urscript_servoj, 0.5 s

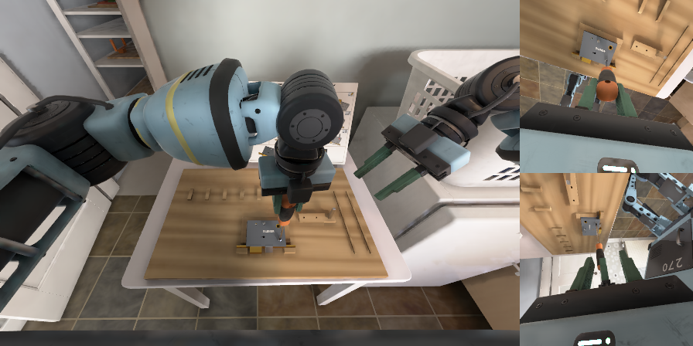R joints 105 63 -64 110 -54 85 119, 423 -213 1006, -23 63 -74, -94 -35 0, 46. L joints 120 5 -81 100 92 -99 102, 402 -56 960, 0 0 -100, 11 -99 0, 33. Torso joints 379. Base. Head 0 48. Camera 203 0 1279, 67 0 -74, 0 -100 0
servoj([1.8407, 1.0971, -1.1182, 1.9254, -0.9406, 1.4809, 2.0774]) # right
rq_move(149) # right
servoj([2.0913, 0.0802, -1.4100, 1.7495, 1.6131, -1.7255, 1.7872]) # left
rq_move(180) # left
set_torso([0.379])
set_base([0.000, 0.000, 0.0000])
set_head([-0.0015, 0.8385])

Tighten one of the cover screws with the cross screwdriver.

servoj([1.8410, 1.0964, -1.1185, 1.9242, -0.9407, 1.4812, 2.0769]) # right
servoj([2.0750, 0.0808, -1.3969, 1.7509, 1.5936, -1.7410, 0.6491]) # left
rq_move(209) # left
set_head([-0.0001, 0.8384])
